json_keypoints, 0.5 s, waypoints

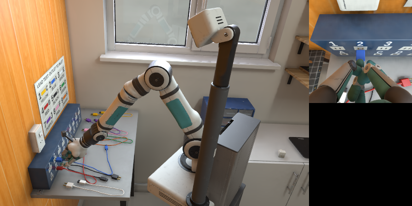R 602 326 97, 57 46 -68, -8 -79 -61, 22, tips 0 24 109, -22 9 81, 15 20 146, 5 -8 128, -24 -7 146. Base. Camera -285 825 944, 51 -71 -48, -80 -60 5
{"arm": {"points": [533.4, 270.1, 178.3, 603.8, 342.4, 109.9, 600.5, 308.8, 84.2], "thumb": [0.0, 23.7, 109.1], "index": [-22.5, 9.0, 80.8], "middle": [14.5, 19.9, 146.1], "ring": [4.6, -8.0, 127.8], "little": [-23.9, -7.0, 146.4]}, "base": [0.0, 0.0, 0.000]}

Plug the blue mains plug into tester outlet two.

{"arm": {"points": [530.4, 269.6, 178.3, 599.7, 339.0, 105.9, 595.4, 303.6, 80.9], "thumb": [0.0, 28.2, 100.4], "index": [-19.5, 6.9, 93.6], "middle": [8.5, 10.9, 146.1], "ring": [8.8, -11.1, 122.2], "little": [-13.9, -4.0, 146.4]}, "base": [0.3, 0.0, 0.000]}
